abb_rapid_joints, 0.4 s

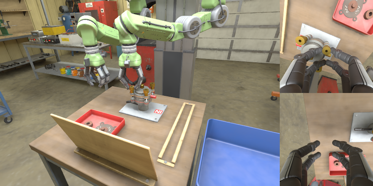R joints 3 -27 74 64 123 143 30, 452 -219 947, 0 0 -100, -1 100 0, 32, tips 18 -24 146, 18 24 147, -18 24 146, -18 -24 147. L joints -34 -19 86 37 133 131 -82, 428 -39 955, 0 0 -100, 35 -94 0, 16, tips 18 16 146, 18 -16 146, -18 -7 142, -18 5 142. Torso joints 777. Base. Camera 973 296 1251, -77 -42 -47, -45 89 -5
T_ROB_R: MoveAbsJ [3.1,-26.9,74.1,63.5,123.3,143.4,30.0], vmax, fine, tool0;
T_ROB_R: g_MoveTo 31.9;
T_ROB_R: Set_thumb [18.4,-24.1,146.4];
T_ROB_R: Set_index [18.4,23.9,146.6];
T_ROB_R: Set_middle [-18.4,23.6,146.2];
T_ROB_R: Set_ring [-18.4,-23.8,146.8];
T_ROB_L: MoveAbsJ [-34.2,-18.8,85.5,37.1,132.7,130.6,-82.5], vmax, fine, tool0;
T_ROB_L: g_MoveTo 16.0;
T_ROB_L: Set_thumb [18.5,15.8,146.3];
T_ROB_L: Set_index [18.4,-16.1,146.2];
T_ROB_L: Set_middle [-18.4,-6.8,142.3];
T_ROB_L: Set_ring [-18.4,4.6,142.1];
Set_torso [776.7];
Set_base [0.0,0.0,0.0];

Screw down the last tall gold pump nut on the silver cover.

T_ROB_R: MoveAbsJ [3.1,-26.7,74.0,63.4,123.3,143.4,30.0], vmax, fine, tool0;
T_ROB_R: g_MoveTo 31.8;
T_ROB_R: Set_thumb [18.7,-24.5,146.9];
T_ROB_R: Set_index [18.4,24.4,146.8];
T_ROB_R: Set_middle [-18.4,23.8,146.1];
T_ROB_R: Set_ring [-18.4,-23.7,146.9];
T_ROB_L: MoveAbsJ [-34.6,-14.2,78.4,41.7,130.3,134.2,-51.9], vmax, fine, tool0;
T_ROB_L: g_MoveTo 21.1;
T_ROB_L: Set_thumb [18.1,18.9,146.8];
T_ROB_L: Set_index [18.4,-19.2,146.6];
T_ROB_L: Set_middle [-18.4,-9.5,142.7];
T_ROB_L: Set_ring [-18.4,7.7,142.5];
Set_base [-0.1,0.1,0.0];
